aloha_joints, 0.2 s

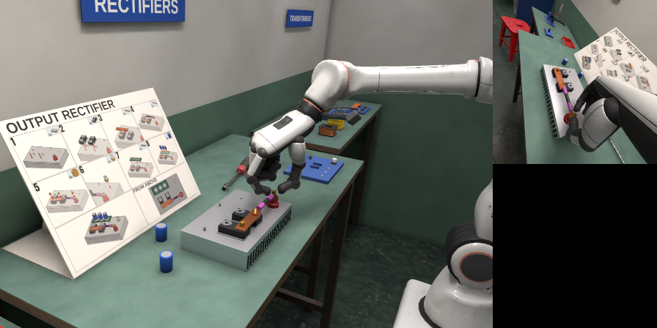R joints -6 -14 112 10 67 -72, 495 151 74, 1 -1 -100, 66 75 0, 5, tips 24 48 155, 25 86 157, 9 62 105, -14 57 94, -30 56 84. Torso joints 256. Base. Camera 155 951 476, 43 -83 -36, -87 -48 6
[-0.107, -0.251, 1.949, 0.182, 1.164, -1.249, 0.03, 0.024, 0.048, 0.155, 0.025, 0.086, 0.157, 0.009, 0.062, 0.105, -0.014, 0.057, 0.094, -0.030, 0.056, 0.084, 0.256, 0.000, 0.000, 0.000]

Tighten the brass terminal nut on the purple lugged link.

[-0.076, -0.189, 1.892, 0.209, 1.302, -1.502, 0.03, 0.024, 0.048, 0.155, 0.025, 0.085, 0.156, 0.009, 0.062, 0.105, -0.014, 0.057, 0.094, -0.030, 0.056, 0.084, 0.256, 0.000, 0.000, 0.000]
